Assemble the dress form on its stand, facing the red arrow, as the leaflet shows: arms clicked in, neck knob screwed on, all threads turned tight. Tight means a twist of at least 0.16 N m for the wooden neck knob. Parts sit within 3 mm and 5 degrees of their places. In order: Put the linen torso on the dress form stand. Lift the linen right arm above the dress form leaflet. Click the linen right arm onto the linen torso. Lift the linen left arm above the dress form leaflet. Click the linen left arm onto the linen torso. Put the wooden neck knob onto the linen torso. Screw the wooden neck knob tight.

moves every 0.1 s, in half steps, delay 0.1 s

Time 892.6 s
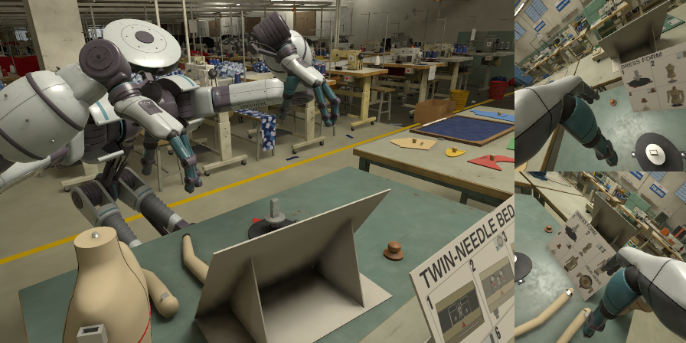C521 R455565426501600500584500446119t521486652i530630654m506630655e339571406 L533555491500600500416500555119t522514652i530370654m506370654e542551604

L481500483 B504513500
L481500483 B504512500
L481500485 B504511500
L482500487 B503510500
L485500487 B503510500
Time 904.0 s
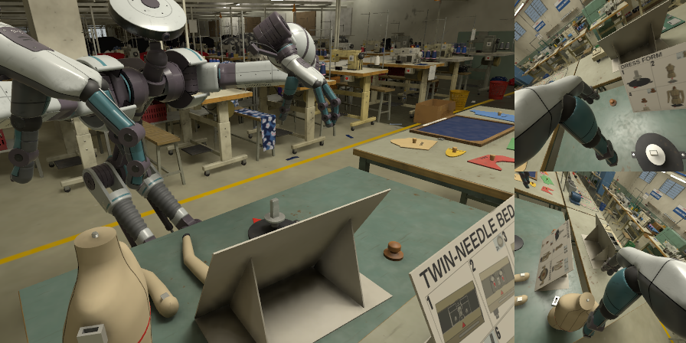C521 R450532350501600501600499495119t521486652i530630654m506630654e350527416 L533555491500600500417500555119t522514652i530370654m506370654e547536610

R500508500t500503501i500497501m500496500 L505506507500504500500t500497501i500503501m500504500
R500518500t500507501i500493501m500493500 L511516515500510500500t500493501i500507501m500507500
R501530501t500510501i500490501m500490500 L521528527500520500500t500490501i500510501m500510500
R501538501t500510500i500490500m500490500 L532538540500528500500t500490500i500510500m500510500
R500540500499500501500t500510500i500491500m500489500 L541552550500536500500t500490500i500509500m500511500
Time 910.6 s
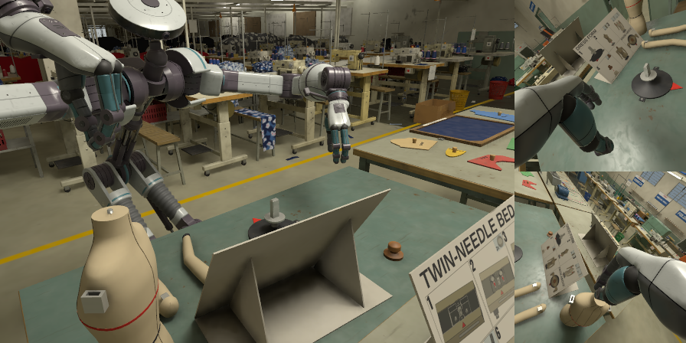C521 R444529377501600499597499476000t521553653i530566655m506564654e328531422 L562594529500600500496500600084t521495653i530390655m506390654e539559663

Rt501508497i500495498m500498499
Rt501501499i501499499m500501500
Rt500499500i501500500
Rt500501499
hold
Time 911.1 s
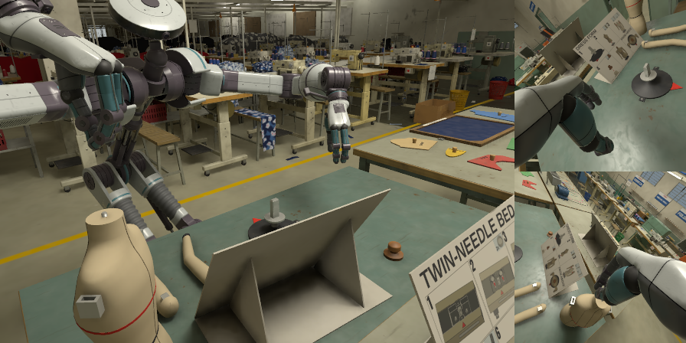C521 R444529377501600499597499476000t521552653i530568655m506564654e328531422 L562594529500600500496500600084t521495653i530390655m506390654e539559663

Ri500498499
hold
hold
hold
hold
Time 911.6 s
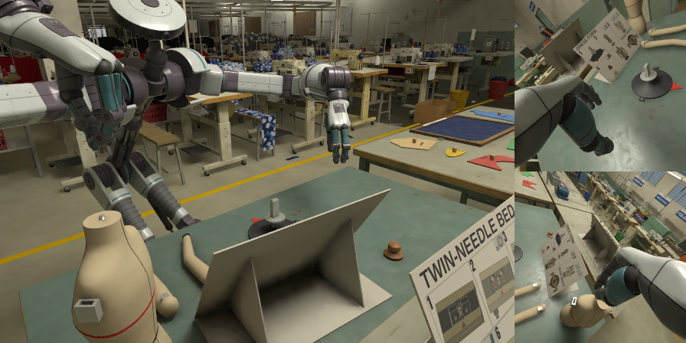C521 R444529377501600499597499476000t521552652i530567654m506564654e328531422 L562594529500600500496500600084t521495653i530390655m506390654e539559663

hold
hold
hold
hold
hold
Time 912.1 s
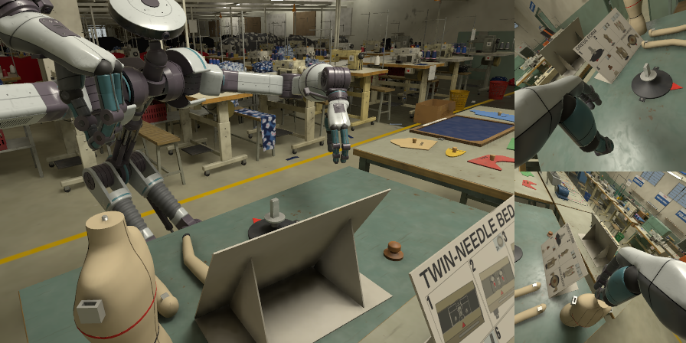C521 R444529377501600499597499476000t521552652i530567654m506564654e328531422 L562594529500600500496500600084t521495653i530390655m506390654e539559663

Rt501503500
Ri499498500
hold
R501500496t500496500i500503500m499506501
R502500491500498500500t500478502i500520502m499523503 L500500497
R506506478500492500500t500462501i500535501m500536502 L498500496
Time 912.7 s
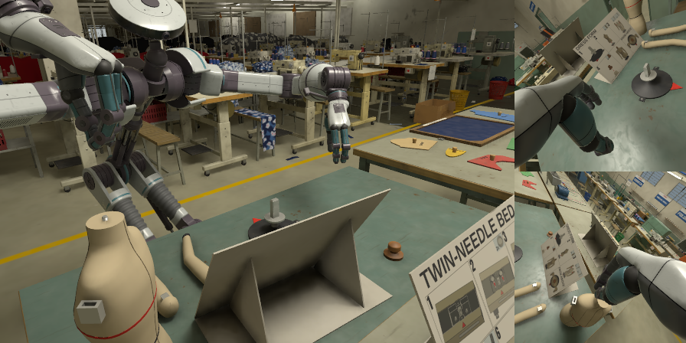C521 R444529376501600499597499476000t521550653i530570655m506568654e328531421 L562594529500600500496500600084t521495653i530390655m506390654e539559663

R512518463500488500500t501466500i500527500m500534499 L498500496
R516536447501484501500t500477498i500519498 L498502496
R520550437501480501500 L500502494
R518552441500482500500
R513548455500486500500t500498500
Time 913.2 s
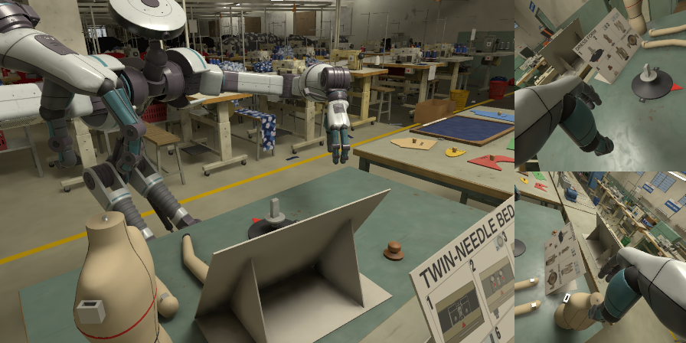C521 R448537364500600500599500490075t521510653i530606655m505606654e337532418 L562594527500600500496500600084t521495653i530390655m506390654e540559662

R506536476500492500500
R501522490
R500512497
hold
hold
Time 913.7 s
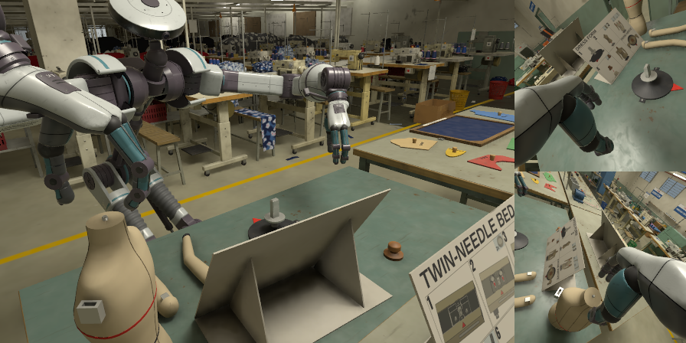C521 R449544360500600501600500495077t521509653i530606655m505606654e339533418 L562594527500600500496500600084t521495653i530390655m506390654e539559662

hold
R500506500t500503500i500498500m500498500
R499514501t500506500i500495500m500495500
R499526501
R500536503499498499500t500505500i500495500m500495500
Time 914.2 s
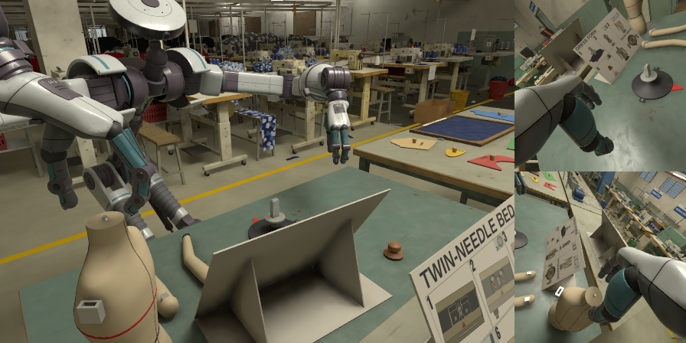C521 R449547360500600500600500494068t521514653i530602655m505602654e337534418 L562594527500600500496500600084t521495653i530390655m506390654e539559662

R501542501t500504500i500495500m500495500
R500540500500500500500t500504500i500495500m500495500
R500532500t500504500i500495500m500495500
R500522500t500504500i500495500m500495500
Rt500504500i500495500m500495500
